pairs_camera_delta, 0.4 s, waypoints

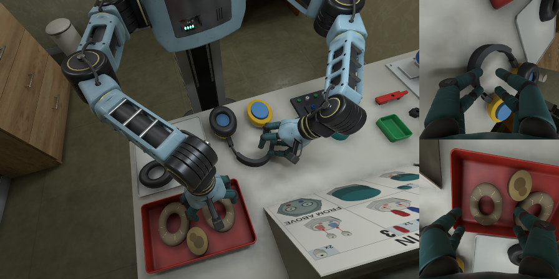R 4 157 530, 15 54 83, -91 40 -9, 86, tips 19 -53 131, 19 49 132, -19 53 131, -19 -53 132. L 173 13 625, -43 29 85, -81 -53 -23, 20, tips 19 18 131, 19 -18 131, -19 -18 131, -19 18 131. Base. Camera 626, -13 -49 -86

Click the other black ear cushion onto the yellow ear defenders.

R: position x=-60 y=-33 z=+16 rotation rx=+6.0 ry=+16.7 rz=+28.5 grip=+5 thumb thumb_x=+0 thumb_y=+0 thumb_z=+0 index index_x=+0 index_y=+5 index_z=-1 middle middle_x=+0 middle_y=+0 middle_z=+0 ring ring_x=+0 ring_y=+0 ring_z=+0 | L: position x=+0 y=+3 z=+5 rotation rx=-0.4 ry=-0.2 rz=+0.3 grip=+1 thumb thumb_x=+0 thumb_y=+0 thumb_z=+0 index index_x=+0 index_y=+0 index_z=+0 middle middle_x=+0 middle_y=-27 middle_z=+4 ring ring_x=+0 ring_y=+0 ring_z=+0 | base forward=+0 left=+0 turn_left=+0.0
